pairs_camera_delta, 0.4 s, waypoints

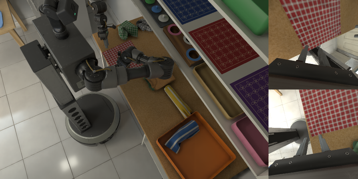R -109 -137 1449, -21 17 96, 88 -39 27, 37. L -212 -342 1547, 13 76 64, -3 65 -76, 34. Base. Camera 2175, 2 -44 -90

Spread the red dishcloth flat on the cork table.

R: position x=+30 y=-31 z=-8 rotation rx=-0.8 ry=+0.8 rz=-0.3 grip=+3 | L: position x=+35 y=-21 z=-14 rotation rx=+5.5 ry=+12.1 rz=+11.8 grip=+8 | base forward=+0 left=+0 turn_left=+0.0
